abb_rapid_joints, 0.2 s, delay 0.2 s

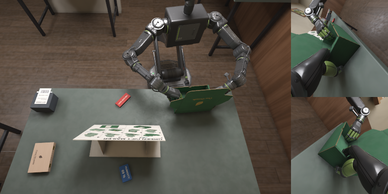R joints 76 50 -67 83 109 -63 -66, 568 -203 810, 31 9 -95, 7 99 12, 22, tips 15 33 123, 21 70 125, 4 69 125, -12 68 122, -28 68 109. L joints 77 26 -69 68 105 -60 -74, 612 43 799, 38 -18 -91, 16 98 -12, 6, tips 16 -44 123, 21 -66 125, 4 -65 125, -13 -68 121, -27 -67 109. Torso joints 228. Base. Camera 990 -486 1763, -45 9 -89, 18 98 1
T_ROB_R: MoveAbsJ [75.6,50.2,-67.2,82.5,108.8,-63.3,-66.2], vmax, fine, tool0;
T_ROB_R: g_MoveTo 21.9;
T_ROB_R: Set_thumb [14.7,32.5,122.7];
T_ROB_R: Set_index [21.1,69.8,125.1];
T_ROB_R: Set_middle [4.4,69.1,124.7];
T_ROB_R: Set_ring [-12.3,67.5,122.0];
T_ROB_R: Set_little [-27.6,68.0,109.2];
T_ROB_L: MoveAbsJ [77.3,26.3,-69.4,67.8,104.9,-59.7,-74.2], vmax, fine, tool0;
T_ROB_L: g_MoveTo 6.2;
T_ROB_L: Set_thumb [16.2,-44.0,122.7];
T_ROB_L: Set_index [20.8,-65.6,125.0];
T_ROB_L: Set_middle [4.3,-64.8,125.4];
T_ROB_L: Set_ring [-12.6,-68.3,121.1];
T_ROB_L: Set_little [-27.2,-67.4,108.9];
Set_torso [228.0];
Set_base [0.0,0.0,0.0];

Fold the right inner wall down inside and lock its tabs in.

T_ROB_R: MoveAbsJ [74.7,50.8,-66.3,81.9,110.2,-63.4,-67.9], vmax, fine, tool0;
T_ROB_R: g_MoveTo 5.1;
T_ROB_R: Set_thumb [17.8,49.3,117.7];
T_ROB_R: Set_index [20.1,55.1,122.1];
T_ROB_R: Set_middle [4.3,61.4,122.9];
T_ROB_R: Set_ring [-12.3,63.8,121.1];
T_ROB_R: Set_little [-27.6,66.0,109.2];
T_ROB_L: MoveAbsJ [77.3,26.3,-69.3,67.7,105.0,-59.8,-74.4], vmax, fine, tool0;
T_ROB_L: g_MoveTo 0.0;
T_ROB_L: Set_thumb [18.3,-51.2,119.6];
T_ROB_L: Set_index [20.8,-62.6,124.0];
T_ROB_L: Set_middle [3.8,-62.0,124.7];
T_ROB_L: Set_ring [-12.5,-68.2,121.2];
Set_base [0.0,-0.1,0.0];
